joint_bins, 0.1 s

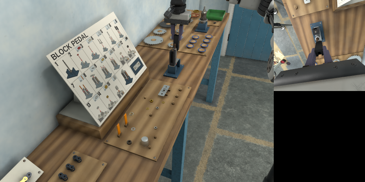R joints 85 96 -84 89 96 -96 -87, 668 -356 169, 0 0 -100, 100 3 0, 24. Torso joints 687. Camera 354 624 643, 39 -69 -61, -89 -45 -7

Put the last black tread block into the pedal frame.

128 125 126 129 125 130 128 44 128
